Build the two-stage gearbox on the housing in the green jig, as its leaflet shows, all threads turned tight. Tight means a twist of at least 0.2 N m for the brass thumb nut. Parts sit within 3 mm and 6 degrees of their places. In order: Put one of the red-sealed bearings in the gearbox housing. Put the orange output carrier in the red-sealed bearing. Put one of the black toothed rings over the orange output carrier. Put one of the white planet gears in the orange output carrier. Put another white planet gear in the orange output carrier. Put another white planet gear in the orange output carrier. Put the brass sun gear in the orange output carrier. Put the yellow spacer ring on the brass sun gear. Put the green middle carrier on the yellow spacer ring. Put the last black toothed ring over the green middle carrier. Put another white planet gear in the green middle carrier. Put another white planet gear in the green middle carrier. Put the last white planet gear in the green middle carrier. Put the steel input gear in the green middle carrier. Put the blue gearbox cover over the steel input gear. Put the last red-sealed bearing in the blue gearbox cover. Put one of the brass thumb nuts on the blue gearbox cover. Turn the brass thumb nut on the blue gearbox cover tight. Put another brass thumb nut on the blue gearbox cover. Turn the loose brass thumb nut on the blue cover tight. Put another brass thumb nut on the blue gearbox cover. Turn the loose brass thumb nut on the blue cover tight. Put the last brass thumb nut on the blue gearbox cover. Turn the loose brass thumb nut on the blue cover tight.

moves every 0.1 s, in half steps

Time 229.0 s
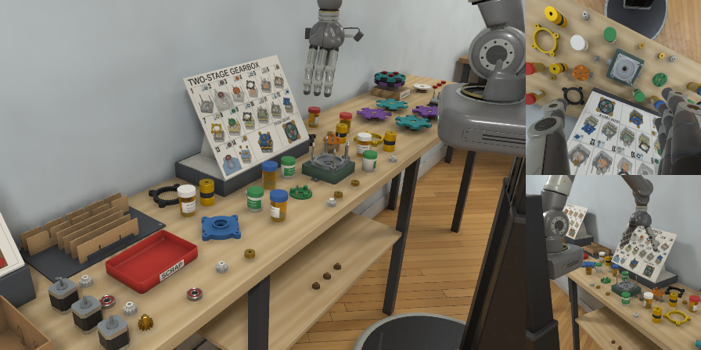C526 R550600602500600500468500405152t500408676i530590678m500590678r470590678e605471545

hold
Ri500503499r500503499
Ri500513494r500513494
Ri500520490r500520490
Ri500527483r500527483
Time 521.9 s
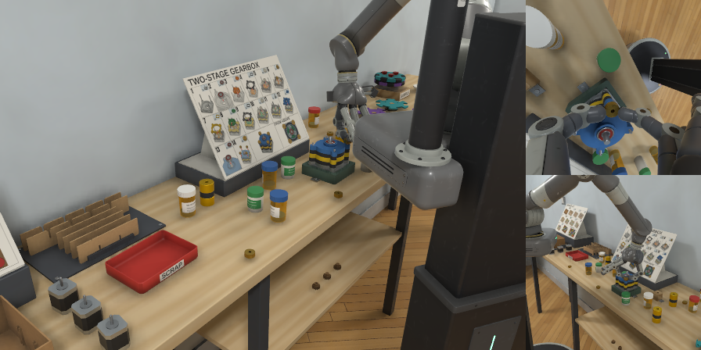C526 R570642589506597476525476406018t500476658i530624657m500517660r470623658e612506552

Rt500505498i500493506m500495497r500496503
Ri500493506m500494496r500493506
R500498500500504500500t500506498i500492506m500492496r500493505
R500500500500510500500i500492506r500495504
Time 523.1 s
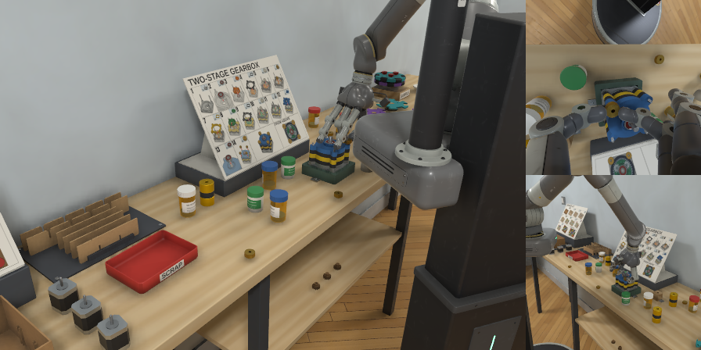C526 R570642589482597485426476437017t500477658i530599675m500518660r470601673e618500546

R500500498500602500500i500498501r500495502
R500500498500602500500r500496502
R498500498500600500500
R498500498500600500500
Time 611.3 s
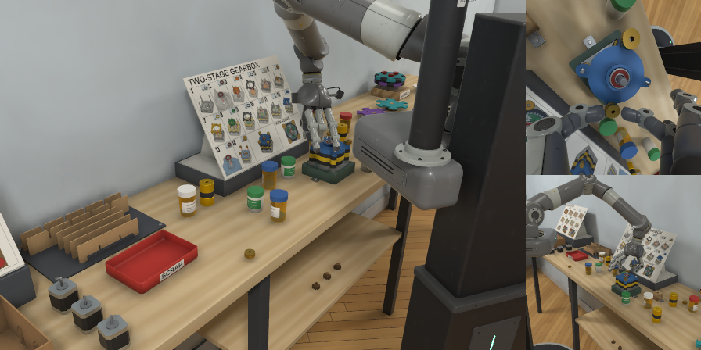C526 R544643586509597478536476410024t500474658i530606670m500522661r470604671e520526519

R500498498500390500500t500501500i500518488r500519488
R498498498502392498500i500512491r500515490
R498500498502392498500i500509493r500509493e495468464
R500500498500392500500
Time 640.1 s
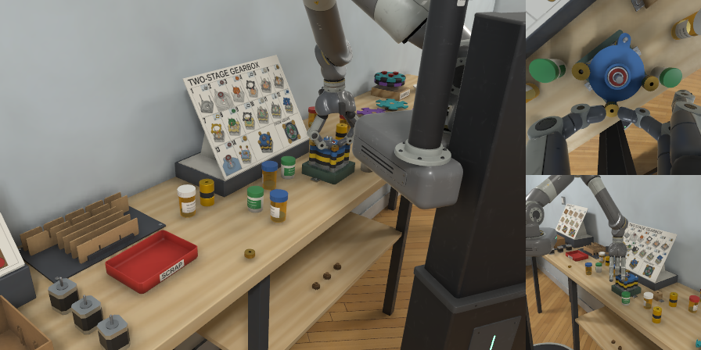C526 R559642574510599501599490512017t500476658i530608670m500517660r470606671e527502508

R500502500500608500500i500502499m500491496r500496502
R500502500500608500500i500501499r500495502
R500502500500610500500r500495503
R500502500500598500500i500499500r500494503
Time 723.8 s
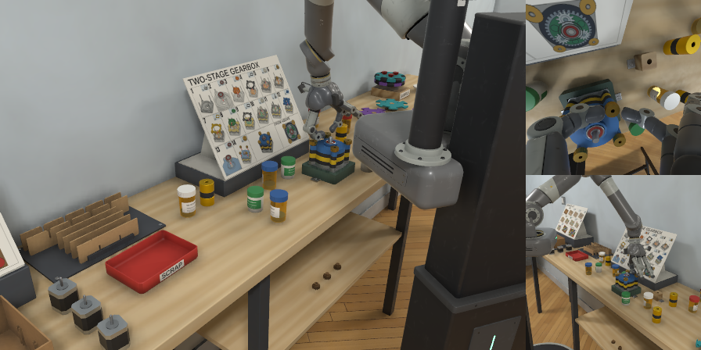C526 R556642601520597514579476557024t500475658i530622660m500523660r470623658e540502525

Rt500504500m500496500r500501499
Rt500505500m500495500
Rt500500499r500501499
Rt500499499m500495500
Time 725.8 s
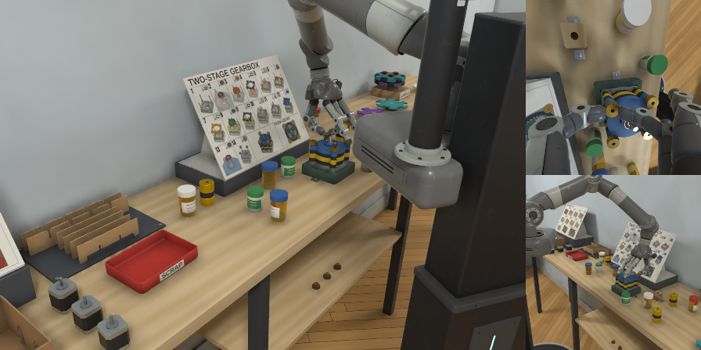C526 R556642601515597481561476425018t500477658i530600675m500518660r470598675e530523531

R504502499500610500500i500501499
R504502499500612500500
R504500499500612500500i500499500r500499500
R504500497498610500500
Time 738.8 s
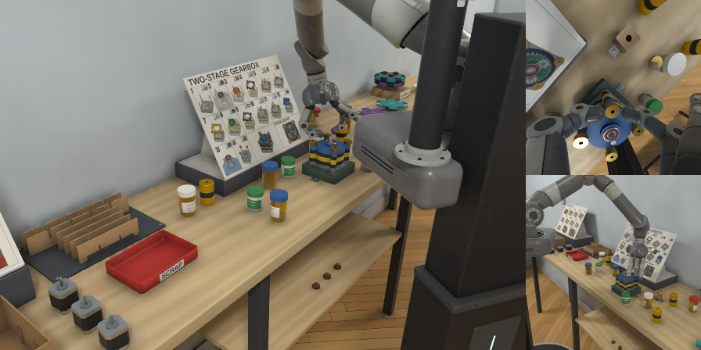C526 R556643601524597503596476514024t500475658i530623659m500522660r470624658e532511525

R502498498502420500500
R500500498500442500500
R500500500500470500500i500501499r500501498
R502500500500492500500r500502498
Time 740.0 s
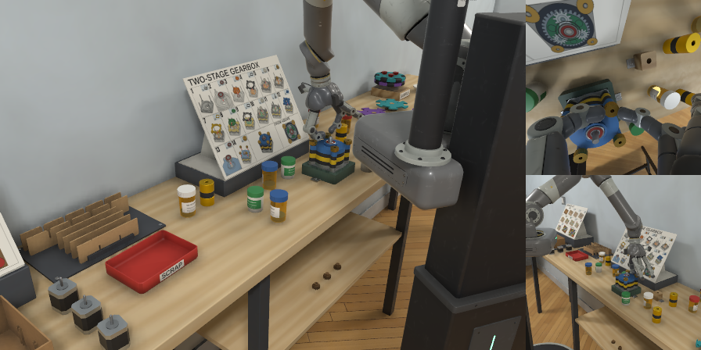C526 R556642601520597514579476556018t500475658i530624657m500517660r470624658e538503524

Rt500506498i500494505m500495497r500496504
Rt500506498i500493506m500493497r500491507
Ri500492506r500491507
R500500500500506500500i500492506m500492496r500492506
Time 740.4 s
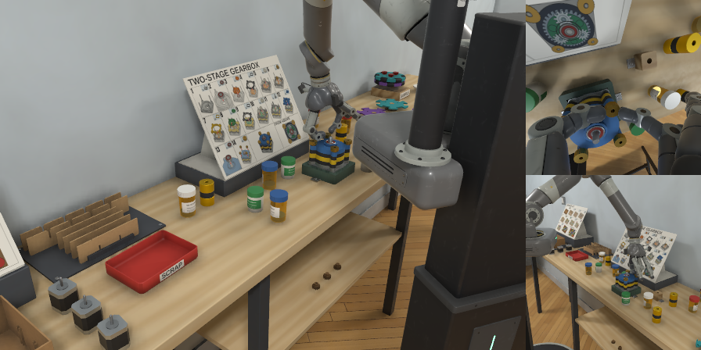C526 R556642601520597514580476556018t500476658i530617663m500518660r470616664e538503524

R500500502500514500500i500492506r500492505
R500500502500534500500i500492505r500492505
R502500502500558500500i500492505r500492505
R502500502500582500500i500492505r500492505
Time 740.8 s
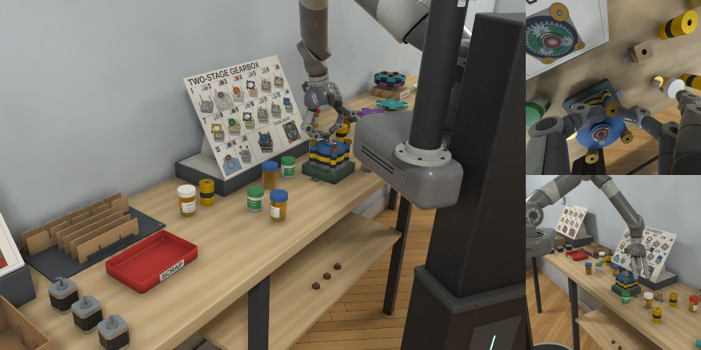C526 R556642601523597508591476533018t500476658i530607670m500518660r470607670e534508524

R502500502502602500500i500492505r500492505
R502500502502610500500i500492504r500493503
R502500502500610500500
R502500502500610500500
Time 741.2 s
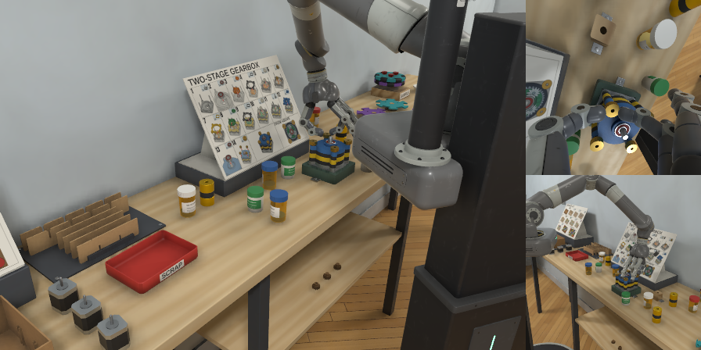C526 R556642601521597489587476456018t500476658i530598675m500518660r470597675e528520527

R504500501500610500500i500497501r500497501
R504500501500610500500
R504500501500610500500
R504500499500610500500
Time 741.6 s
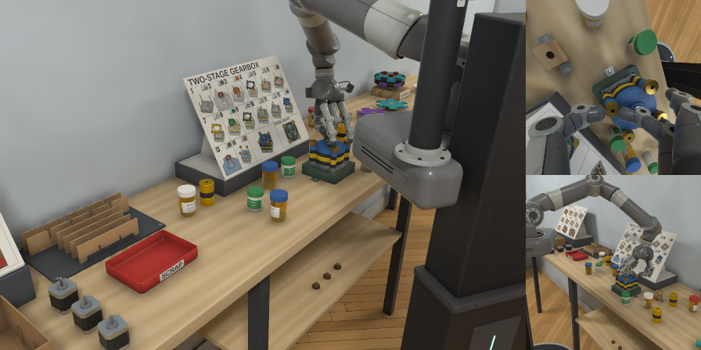C526 R556642601509597478534476409018t500476658i530595676m500518660r470595676e529528533

R504500499500612500500
R504500499500612500500
R504500497500606500500
R504500497500588500500
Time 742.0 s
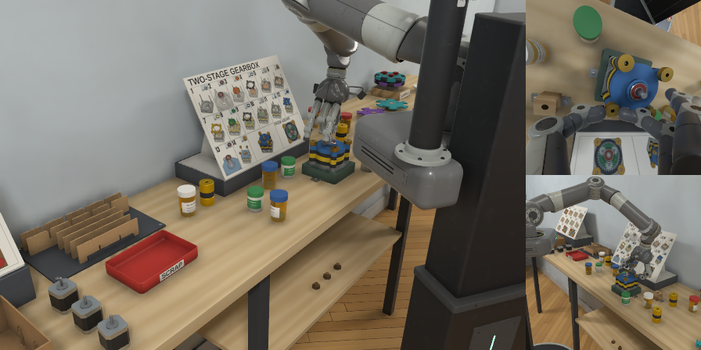C526 R555642601487597480446476419018t500476658i530595676m500518660r470595676e528532534

R504500497500566500500
R502500498500536500500
R502500498500512500500
hold
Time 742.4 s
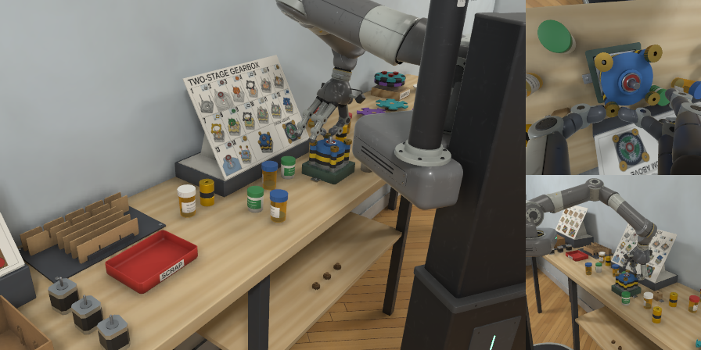C526 R555642601481597485424476440018t500477658i530595676m500518660r470595676e526534532

hold
R502500498500498500500t500503499m500496498
R502500498500494500500t500501500m500499500
R502500498498486500500t500498500m500502500
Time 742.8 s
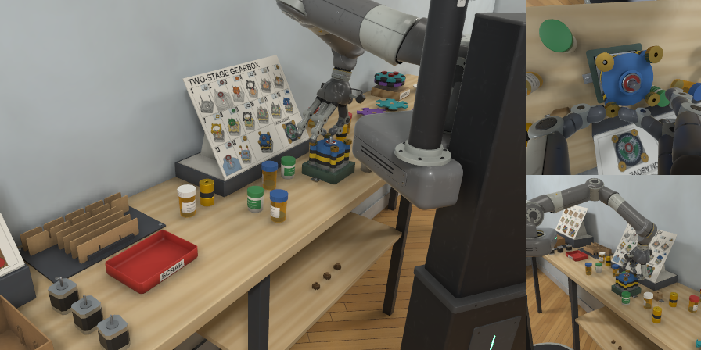C526 R555642601482597485426476437018t500476658i530595676m500518660r470595676e526534532

R502500500498472500500t500497500m500503500
R500500500500442500500t500496500m500504500
R500500500500412500500t500498500i500504498m500504500r500504498
R498500500500400500500t500501500i500515492r500515492
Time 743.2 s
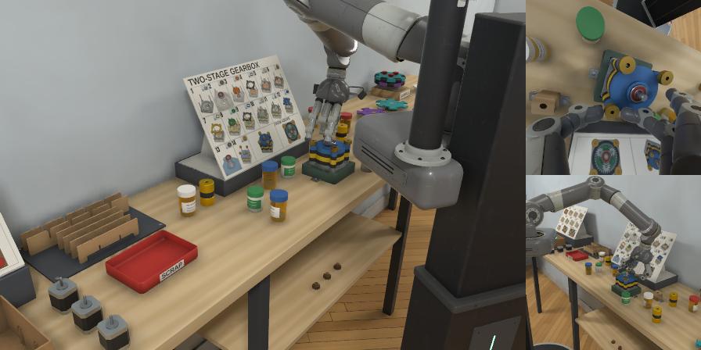C526 R556643601492597477467476409025t500473658i530597675m500522660r470597675e529531534

R498500502500400500500i500517491r500517491
R500500500500400500500i500516490r500520488
R500498500500400500500i500514490r500516489e491486483
R498498500502400500500i500512491r500510492
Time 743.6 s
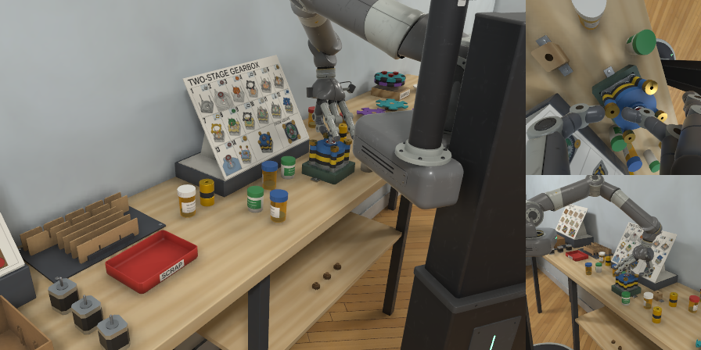C526 R556642601507597477532476408025t500475658i530616664m500523660r470619662e530527533

R498500498502400498500
R500500498500400498500i500504497r500503497
R500500498500400500500r500505496
R500500498500400500500
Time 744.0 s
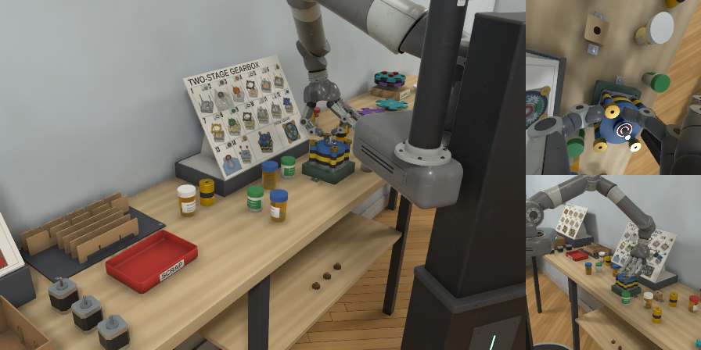C526 R556643601522597491591476467025t500475658i530624658m500523660r470623658e528520528

R500498498502400500500t500501499r500503497
R500498498502400500500
R502498498502402500500
R502500500502420500500i500501499
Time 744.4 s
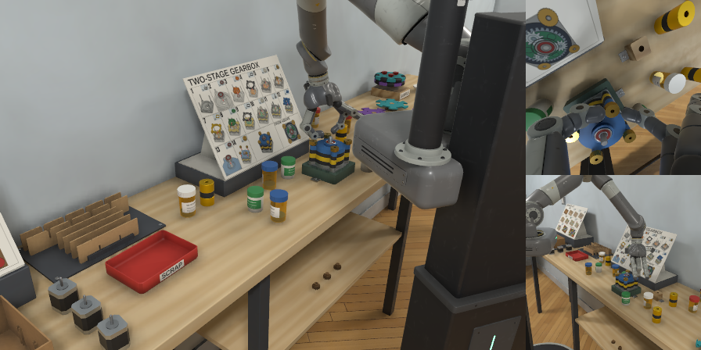C526 R556643601522597510589476539024t500475658i530624658m500523660r470625657e533508524

R502500500500442500500
R500500500500468500500
hold
Ri500502498
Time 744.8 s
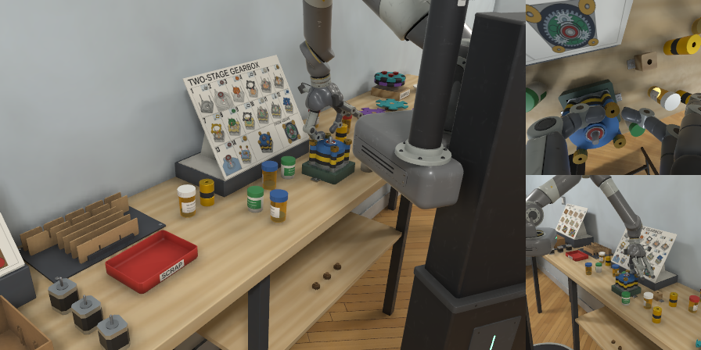C526 R556643601520597514579476556024t500475658i530623659m500523660r470625657e538503524

hold
Rt500504500m500495499
Rt500500501i500502498
Rt500499500m500495500
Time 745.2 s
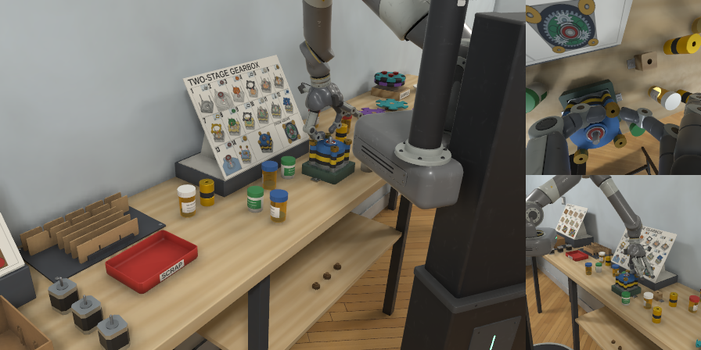C526 R556643601520597514579476556019t500476658i530622659m500519660r470625657e537504524

Rt500499500m500495500
Rm500495500
Rt500501500m500499500
Rt500503499i500502498m500497498r500498502
Rt500505498i500498502m500495497r500493506
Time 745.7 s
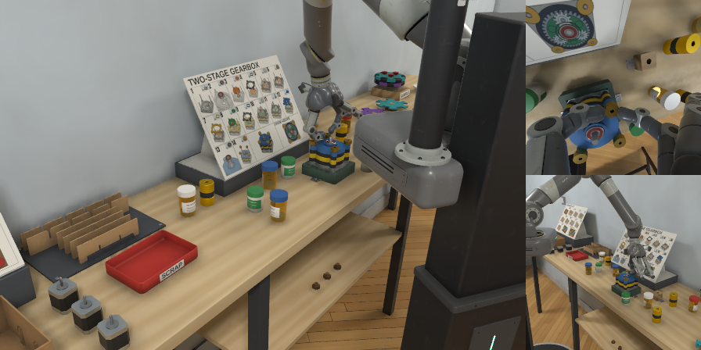C526 R556642601520597514580476556018t500475658i530622660m500517660r470624657e538503524

Ri500494505m500493496r500493506
R500500500500506500500t500505498i500492507r500492506
R500500500500514500500t500506498i500492506m500491496r500492506
R500500500500534500500i500493505r500492506
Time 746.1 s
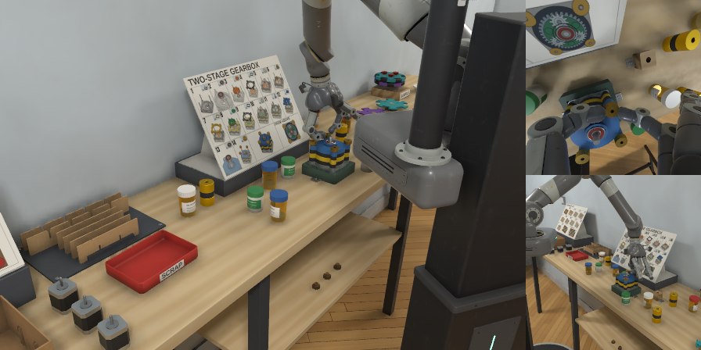C526 R556642601520597513582476551018t500476658i530613667m500517660r470615665e537504524

R500500500500558500500i500494504r500492505
R502500500500582500500i500495503r500492505
R502502500500600500500i500496502r500492505
R500502500500608500500t500506497i500496502r500492505
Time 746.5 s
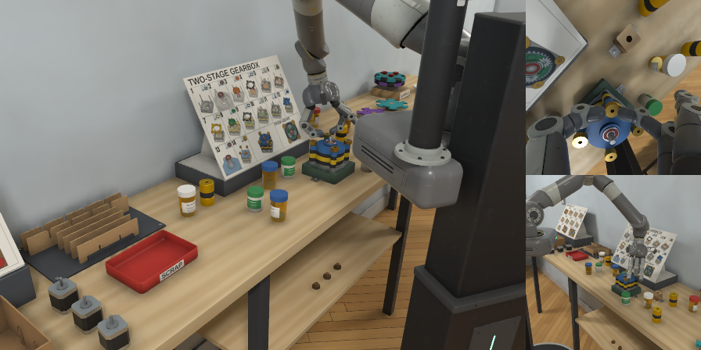C526 R556642601524597499597476496017t500476658i530606671m500517661r470605671e529514524

R502502500500610500500i500495503r500493504
R502502502500610500500i500494503
R502502502500610500500
R502502500500608500500
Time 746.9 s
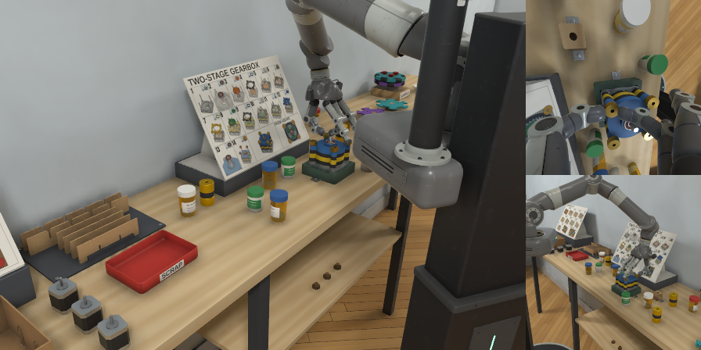C526 R556642601515597481560476424017t500476658i530600674m500517661r470599675e528525530

R502502500500608500500i500497501m500491495r500498501
R502502500500610500500
R502502500500610500500i500496501
R502502500500608500500
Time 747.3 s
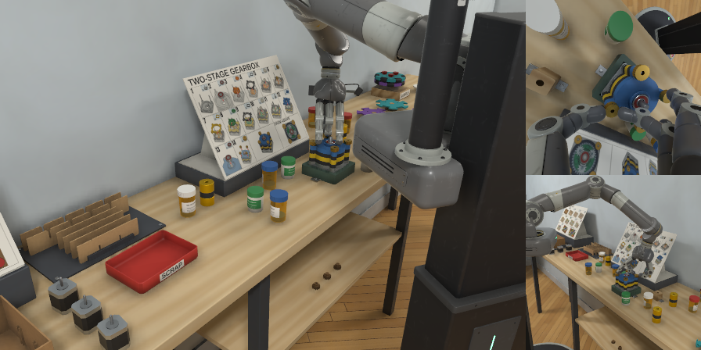C526 R556642601496597476482476405017t500476658i530596676m500517661r470597676e529531534

R502502500500606500500
R502502500500588500500
R502500500500564500500
R502500500500534500500
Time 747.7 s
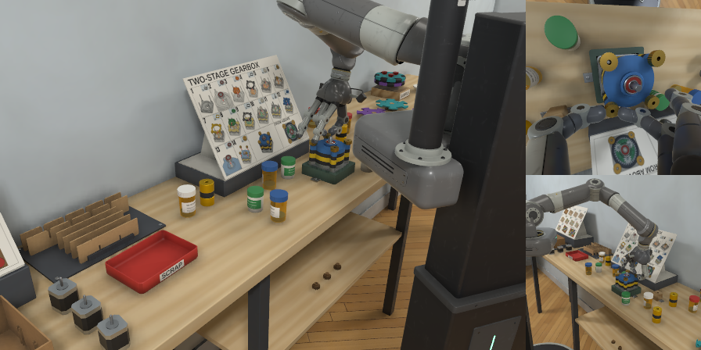C526 R555643601482597484426476437017t500476658i530594676m500517661r470597676e526534532

R502500500500510500500
hold
hold
R502500500500496500500t500503499m500495498
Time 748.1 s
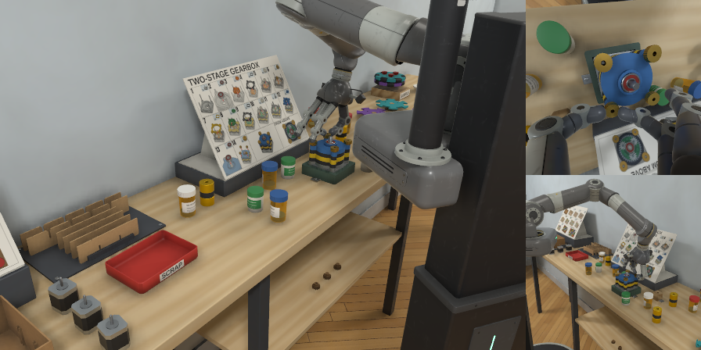C526 R555643601481597485424476440017t500476658i530594676m500517661r470597676e526534532

R502500500500494500500t500500499m500499500
R502500500500486500500t500498500m500502500
R502502500500472500500t500497500m500503500
R500502500500442500500t500496500m500504500
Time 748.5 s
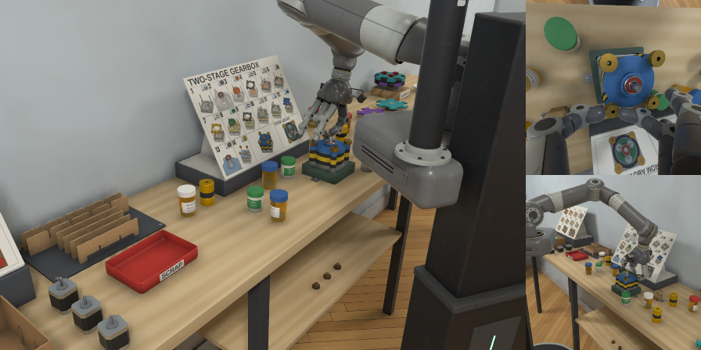C526 R556643601483597483432476431020t500475658i530594676m500519661r470597676e527534533

R498500500500412500500t500499500i500502499m500504500r500502499
R496498501500400500500i500509496m500503500r500508496
R498498500500400500500t500501500i500519490m500502499r500516491
R500498500500400500500t500501500i500518490r500515490
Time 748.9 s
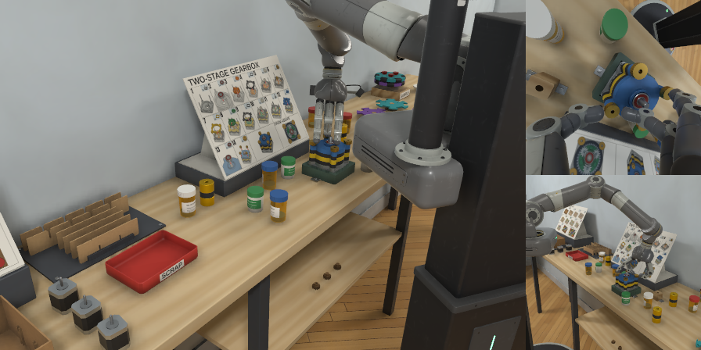C526 R556643601498597476495476403025t500474658i530604672m500523661r470606672e530529534

R500500500502400500500t500501500i500516489r500511492
R498500500502400500500t500501500i500512491r500506495
R498500498500400498500i500509493
R498498500500400498500r500508494
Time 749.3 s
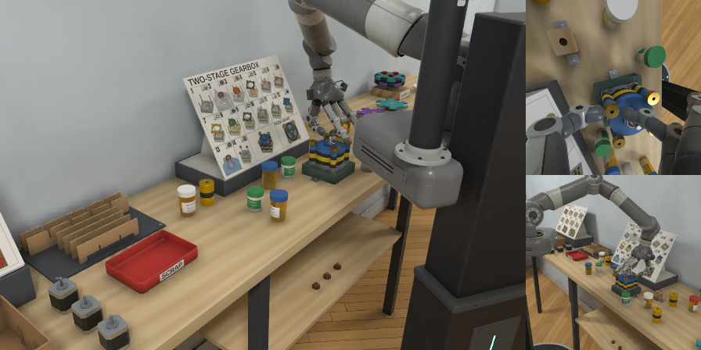C526 R556643601514597480557476422025t500475658i530620660m500523660r470612667e529524531

R500500498502400500500i500502498m500499500
R500500498502400500500i500501499r500505496
R500498498500400498500i500501499r500505496
R500500498500400500500r500506495
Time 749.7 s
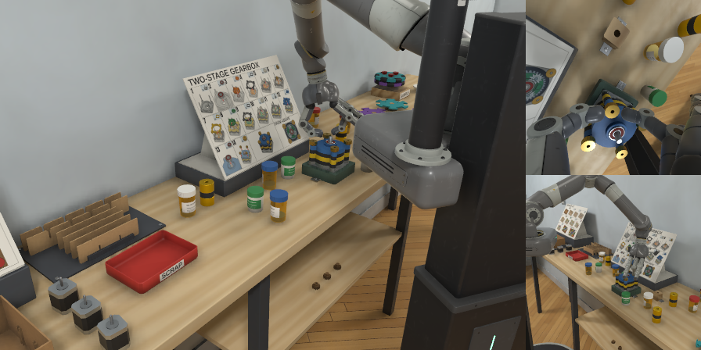C526 R556643601524597498597476495024t500475658i530624658m500522660r470619662e530515525

R502500498502404500500
R502498498502420500500r500503497
R500498498500440500500
R500500500500468500500
